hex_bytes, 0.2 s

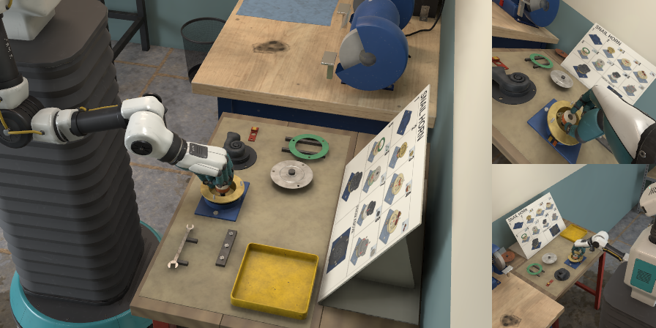R -60 955 1051, 24 96 11, 97 -24 0, 11, tips 15 28 124, 15 65 126, 7 43 68, -10 42 60, -22 40 54. Base. Camera 1010, 0 65 76, 100 0 0

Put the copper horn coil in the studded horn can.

7FC7EE832800800800FFF800800800800800800800800800800800800800800800800800800
